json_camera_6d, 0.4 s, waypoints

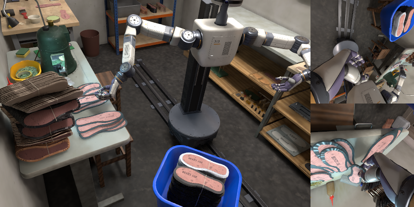R -332 -55 1364, -99 17 -3, 17 99 0, 0, tips 15 40 124, 20 53 125, 4 53 124, -13 48 122, -28 50 109. L 720 -121 1417, -98 -17 6, 10 -83 -55, 39, tips 15 -20 124, 21 -74 125, 4 -74 125, -12 -74 122, -27 -77 109. Base. Camera 1706, 6 -76 -65
{"right": {"position": [-0.332, -0.055, 1.364], "rotation": [-0.027, 0.002, 1.000, 0.166, 0.986, 0.002], "gripper": 0.000, "thumb": [0.015, 0.040, 0.124], "index": [0.020, 0.053, 0.125], "middle": [0.004, 0.053, 0.124], "ring": [-0.013, 0.048, 0.122], "little": [-0.028, 0.050, 0.109]}, "left": {"position": [0.720, -0.121, 1.417], "rotation": [-0.143, 0.539, -0.830, 0.105, -0.826, -0.554], "gripper": 0.039, "thumb": [0.015, -0.020, 0.124], "index": [0.021, -0.074, 0.125], "middle": [0.004, -0.074, 0.125], "ring": [-0.012, -0.074, 0.122], "little": [-0.027, -0.077, 0.109]}, "base": [0.000, 0.000, 0.000]}

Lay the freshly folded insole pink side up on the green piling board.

{"right": {"position": [-0.456, -0.003, 1.338], "rotation": [-0.058, -0.135, 0.989, 0.302, 0.942, 0.147], "gripper": 0.000, "thumb": [0.020, 0.067, 0.112], "index": [0.019, 0.035, 0.118], "middle": [0.005, 0.043, 0.119], "ring": [-0.013, 0.049, 0.122], "little": [-0.028, 0.050, 0.109]}, "left": {"position": [0.720, -0.122, 1.417], "rotation": [-0.143, 0.539, -0.830, 0.105, -0.826, -0.554], "gripper": 0.040, "thumb": [0.015, -0.019, 0.125], "index": [0.022, -0.074, 0.125], "middle": [0.004, -0.074, 0.125], "ring": [-0.012, -0.074, 0.122], "little": [-0.027, -0.077, 0.109]}, "base": [0.000, 0.000, 0.000]}
